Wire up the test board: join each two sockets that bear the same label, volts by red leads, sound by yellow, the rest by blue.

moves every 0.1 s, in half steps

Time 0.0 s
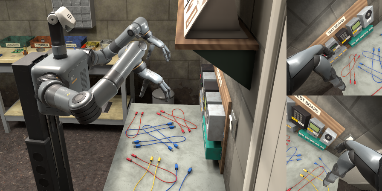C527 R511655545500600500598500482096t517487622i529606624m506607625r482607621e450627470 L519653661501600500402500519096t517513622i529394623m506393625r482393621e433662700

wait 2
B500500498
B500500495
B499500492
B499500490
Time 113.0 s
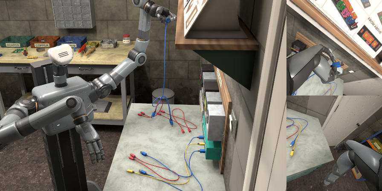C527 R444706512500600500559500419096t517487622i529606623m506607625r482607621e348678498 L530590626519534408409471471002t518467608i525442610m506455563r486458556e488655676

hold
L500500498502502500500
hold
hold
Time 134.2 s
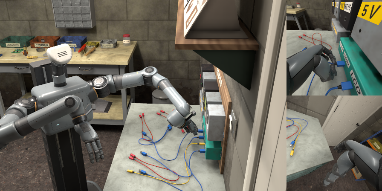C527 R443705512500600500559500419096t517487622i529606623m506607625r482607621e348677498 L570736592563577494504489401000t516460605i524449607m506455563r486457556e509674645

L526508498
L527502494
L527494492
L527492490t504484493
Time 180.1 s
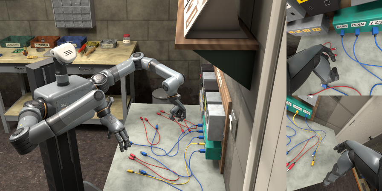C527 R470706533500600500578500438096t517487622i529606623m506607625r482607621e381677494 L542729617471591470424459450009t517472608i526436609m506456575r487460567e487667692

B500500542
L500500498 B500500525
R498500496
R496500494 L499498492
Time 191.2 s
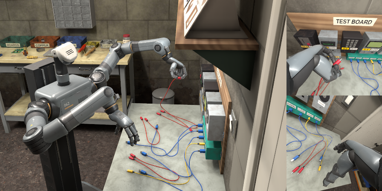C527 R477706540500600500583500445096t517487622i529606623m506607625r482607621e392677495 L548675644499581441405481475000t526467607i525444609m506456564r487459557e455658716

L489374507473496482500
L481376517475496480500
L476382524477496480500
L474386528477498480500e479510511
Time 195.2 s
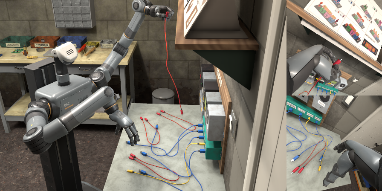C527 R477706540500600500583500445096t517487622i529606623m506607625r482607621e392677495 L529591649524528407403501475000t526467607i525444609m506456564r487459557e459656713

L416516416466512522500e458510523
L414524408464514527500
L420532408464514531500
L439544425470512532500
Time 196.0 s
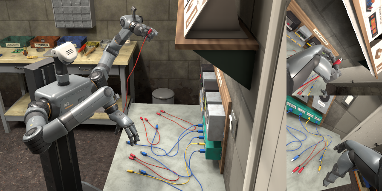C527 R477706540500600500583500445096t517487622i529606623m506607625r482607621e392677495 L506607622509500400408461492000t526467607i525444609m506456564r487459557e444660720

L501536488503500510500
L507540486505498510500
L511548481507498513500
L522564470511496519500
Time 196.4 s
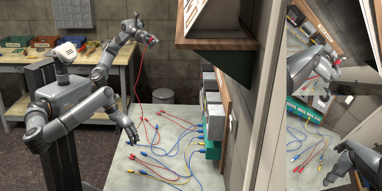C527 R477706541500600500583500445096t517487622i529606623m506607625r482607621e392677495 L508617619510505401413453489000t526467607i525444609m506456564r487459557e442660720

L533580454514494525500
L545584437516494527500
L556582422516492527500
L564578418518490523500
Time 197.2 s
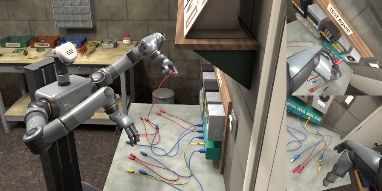C527 R477706540500600500583500444096t517487622i529606623m506607625r482607621e392677495 L537654593519542411436437457000t526467607i525444609m506456564r487459557e481661698

L579590522539482509500e537512461
L571594539541482509500
L561596547543482509500
L544602553545484511500
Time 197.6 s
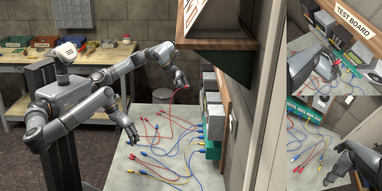C527 R477706540500600500583500445096t517487622i529606623m506607625r482607621e392677495 L552676602525568432447450431000t526467607i525444609m506456564r487459557e488664691

L528606560547488513500
L511606565547490515500
L499604566545492515500
L493606568543494515500
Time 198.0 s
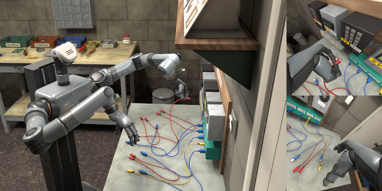C527 R477706540500600500583500445096t517487622i529606623m506607625r482607621e392677495 L554701618521590461457472414000t526467607i525444609m506456564r487459557e490667689

L495606568541496513500
L501608568537498511500
L511608567533498508500
L532602562532496502500
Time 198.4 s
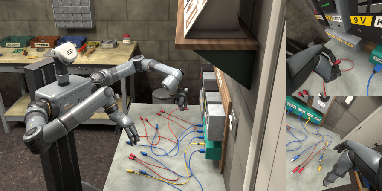C527 R477706540500600500583500445096t517487622i529606623m506607625r482607621e392677495 L556724633514598487460494408000t526467607i525444609m506456564r487459557e490671691

L550592554528498498500
L562562533518498499500
L563532513
L546510503500500498500
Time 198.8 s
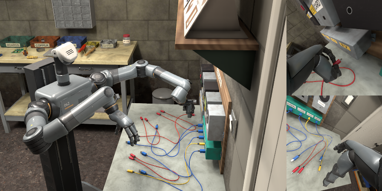C527 R477706540500600500583500445096t517487622i529606623m506607625r482607621e392677495 L568737640514599499462504408000t526467607i525444609m506456564r487459557e494677685

L524500500
hold
L502496498
hold
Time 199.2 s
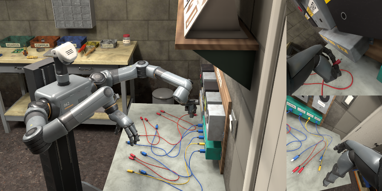C527 R477706540500600500583500445096t517487622i529606623m506607625r482607621e392677495 L570736640515599498461504408000t526467607i525444609m506456564r487459557e495678683

hold
hold
hold
L498498502
L498496502
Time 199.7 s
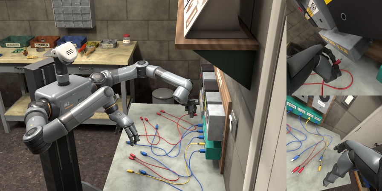C527 R477706540500600500583500445096t517487622i529606623m506607625r482607621e392677495 L570736640516599498461504408000t526467607i525444609m506456564r487459557e495678684

hold
hold
hold
L504500500500496496500
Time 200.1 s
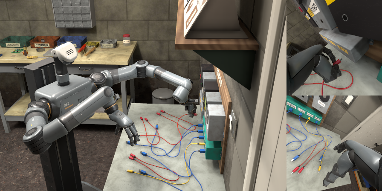C527 R477706540500600500583500445096t517487622i529606623m506607625r482607621e392677495 L570736640516599498462504408000t526467607i525444609m506456564r487459557e495678684

L510498499498492494500
L512496499498492494500
L512496499498492494500
L510498499498494494500
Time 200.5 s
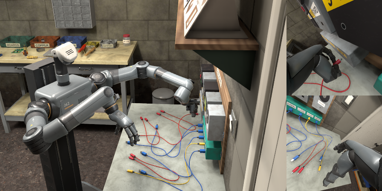C527 R477706540500600500583500445096t517487622i529606623m506607625r482607621e392677495 L573735640521598498468505405000t526467607i525444609m506456564r487459557e496678682

L510500499
L508500499
L506500500
L506498500
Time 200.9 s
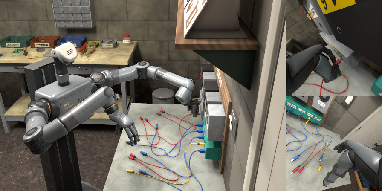C527 R477706540500600500583500445096t517487622i529606623m506607625r482607621e392677495 L575735640522598498468505405000t526467607i525444609m506456564r487459557e496679681

L504498498
hold
hold
L504498498498498494500
L508496499497496490500
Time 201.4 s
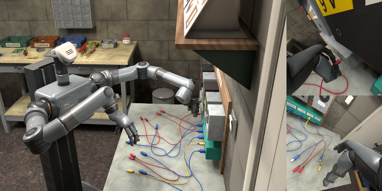C527 R477706540500600500583500445096t517487622i529606623m506607625r482607621e392677495 L575735639523597498469505405000t526467607i525444609m506456564r487459557e496679681

L510496499497496488500
L514498499499496490500
L516500497
L518498495
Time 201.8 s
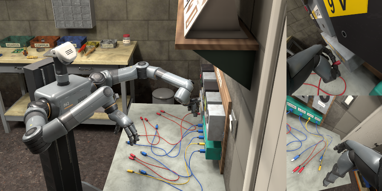C527 R477705541500600500583500445096t517487622i529606623m506607625r482607621e392677495 L576735640529596497472506404000t524466607i525444609m506456564r487459557e496679681

hold
L515498493
R504502496 L513500491
R502502496
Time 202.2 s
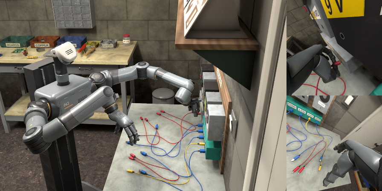C527 R477705541500600500583500445096t517487622i529606623m506607625r482607621e392677495 L577735640529596498472506404000t523466607i525444610m506456564r487459557e496679680

hold
hold
L513502491
hold
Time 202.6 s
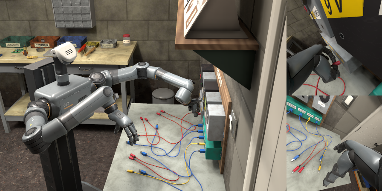C527 R476705541500600500583500445096t517487622i529606623m506607625r482607621e392677495 L577735640529596498472506404000t523466607i525444610m506456564r487459557e496679680

L515504489
hold
hold
R506504498 L515502493
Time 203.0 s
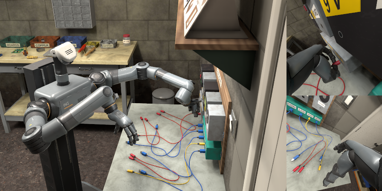C527 R476705541500600500583500445096t517487622i529606623m506607625r482607621e392677495 L577735640529596497472506404000t523466607i525444609m506456564r487459557e497679680

hold
hold
L515504491
L517506491
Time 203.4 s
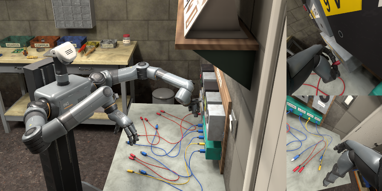C527 R476705541500600500583500445096t517487622i529606623m506607625r482607621e392677495 L577736640529596497472506404000t523466607i525444609m506456564r487459557e497680680

L519506493
hold
L519504493
hold
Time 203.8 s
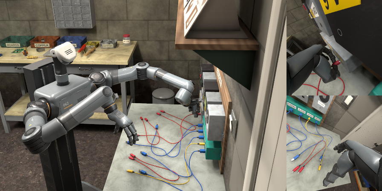C527 R476705541500600500583500445096t517487622i529606623m506607625r482607621e392677495 L577736640529596497472506404000t522466607i525444609m506456564r487459557e497680680

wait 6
L519500489
L521498487
L523496486
L523496486
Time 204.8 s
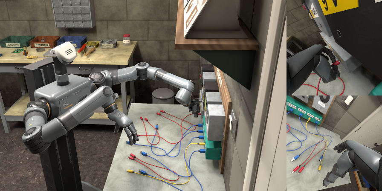C527 R476705541500600500583500445096t517487622i529606623m506607625r482607621e392677495 L577736640529596498472506404000t522466607i525444609m506456564r487459557e497680679

L521496485
L521498484
hold
hold
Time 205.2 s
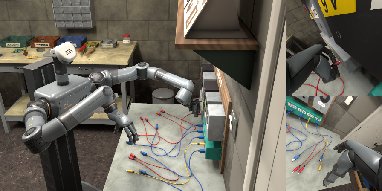C527 R476705541500600500583500445096t517487622i529606623m506607625r482607621e392677495 L577735640529596498473506404000t522466606i525444609m506456564r487459557e497680679

hold
R508504495 L513500491t503491496i499510494
L504500496500502500500t500501500i500501500
L502502498i500499500
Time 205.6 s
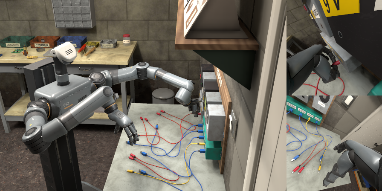C527 R477705541500600500583500445096t517487622i529606623m506607625r482607621e392677495 L577735639530595497472506404001t522467607i525443609m506456564r487459557e496679680

L500502498500498500500t500501500i500499500
L494502500498492500500t500501500i500498500
R502500502 L488500503496488500500t500502500
L484502505494486500500i500499499
